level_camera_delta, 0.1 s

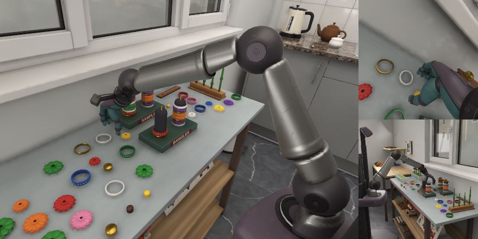R -204 476 684, 1 100 0, -71 1 71, 64, tips 15 7 124, 21 86 126, 4 86 125, -13 87 122, -27 88 109. Base. Camera 536, 4 53 85, 100 -8 0

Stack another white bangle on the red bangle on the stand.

R467512497501496501501t500500500i500500500m500500500r500500500l500501500 B500500500
